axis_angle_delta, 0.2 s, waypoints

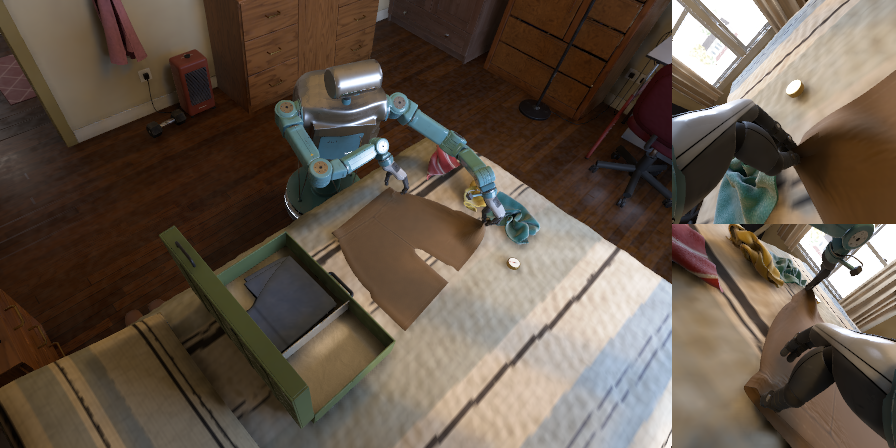R 430 200 46, 3 2 -100, 71 71 3, 65, tips 15 6 125, 21 86 125, 4 86 125. L 703 522 60, 0 0 -100, -80 -61 0, 0, tips 16 -29 124, 21 -45 124, 7 -44 124. Base. Camera 1597 -440 1409, -58 19 -79, 22 97 7

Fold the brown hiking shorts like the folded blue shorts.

right position: -0.1 0.0 -0.1; rotation: 0.42 -0.29 -0.86 1.2; gripper: 6.4; thumb: 0.0 0.0 0.0; index: 0.0 0.0 0.0; middle: 0.0 0.0 0.0
left position: 0.0 0.0 0.0; thumb: 0.3 -2.9 -1.1; index: -0.3 1.6 -0.9; middle: -0.2 0.6 -0.4
